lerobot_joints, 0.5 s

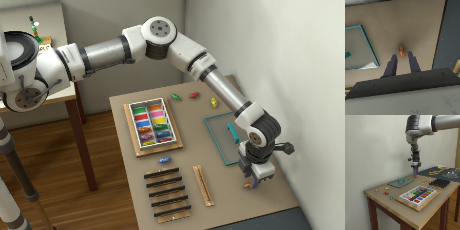R joints -10 93 109 80 84 71 112, 762 -276 36, 0 0 -100, 0 -100 0, 30. Torso joints 642. Base. Camera 303 -786 1071, 25 60 -76, 93 -38 0
{"j1.pos": -10.1, "j2.pos": 92.8, "j3.pos": 109.2, "j4.pos": 79.7, "j5.pos": 83.6, "j6.pos": 71.5, "j7.pos": 111.8, "grip.pos": 27, "t1.pos": 642.2, "forward.pos": 0.0, "left.pos": 0.0, "turn_left.pos": 0.0}

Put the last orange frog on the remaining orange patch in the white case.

{"j1.pos": -9.5, "j2.pos": 91.3, "j3.pos": 110.4, "j4.pos": 78.7, "j5.pos": 84.8, "j6.pos": 70.2, "j7.pos": 111.5, "grip.pos": 27, "t1.pos": 642.3, "forward.pos": -0.1, "left.pos": 0.1, "turn_left.pos": 0.0}
